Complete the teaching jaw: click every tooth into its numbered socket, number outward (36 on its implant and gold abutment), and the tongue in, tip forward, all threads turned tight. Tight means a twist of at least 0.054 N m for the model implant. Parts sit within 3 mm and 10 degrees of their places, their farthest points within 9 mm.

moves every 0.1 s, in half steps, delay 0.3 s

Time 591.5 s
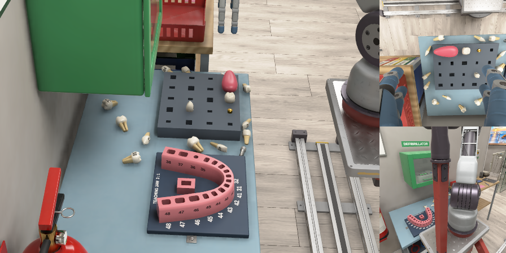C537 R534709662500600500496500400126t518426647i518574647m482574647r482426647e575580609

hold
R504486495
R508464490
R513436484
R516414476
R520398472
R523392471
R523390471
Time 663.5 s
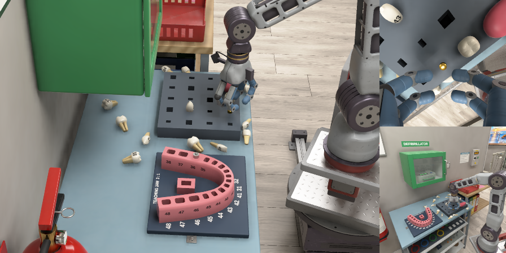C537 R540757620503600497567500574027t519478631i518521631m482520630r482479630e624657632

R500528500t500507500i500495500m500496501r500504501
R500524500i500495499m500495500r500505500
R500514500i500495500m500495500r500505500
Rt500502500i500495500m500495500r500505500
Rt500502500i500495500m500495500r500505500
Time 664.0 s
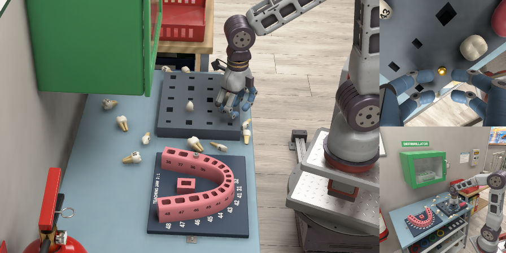C537 R540764620503600497567500574019t519483631i518519631m482518631r482481631e621657631

R500500500t500503500i500495500m500495500r500505500
Rt500499499i500499499m500499499r500501499
Rt500501498i500496498m500497498r500503498
R500498500t500502497i500495496m500497497r500503497
R497480497t500504498i500494497m500496498r500504498
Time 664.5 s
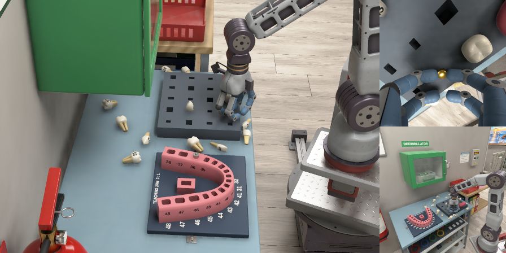C537 R540765620503600497567500574011t519486631i518513631m482511631r482489631e621657631

R493464486i500495498m500497499r500503499
R482468456500496500500
R467478423500492500500
R457484404500490500500t500503499m500499500r500501500
R454484397500490500500
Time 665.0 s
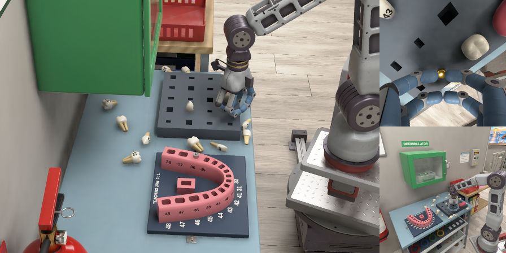C537 R539760617503600497567500574009t519487630i518512630m482508628r482492628e622657631

R451484393498490499500
R451484393498490499500
R451484393499492502500
R453484394499492502500
R456484402498490499500
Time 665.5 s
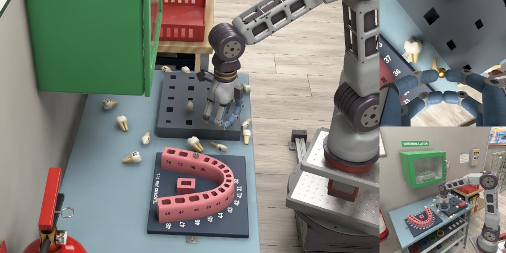C537 R528755591503600498560499580009t519487630i518511630m482507628r482493628e607660622

R460488414498492499500
R474502442497496501500
R486516470499498502500
R496514490
hold
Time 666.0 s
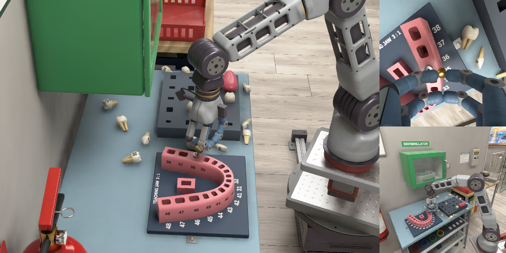C537 R517752565503600499554499584009t519487630i518511630m482507628r482493628e594667610

R499500502498500499500
R499500502
hold
Rt500504498i500494497m500498499r500502499
R502504501t500505497i500493496m500496498r500504498
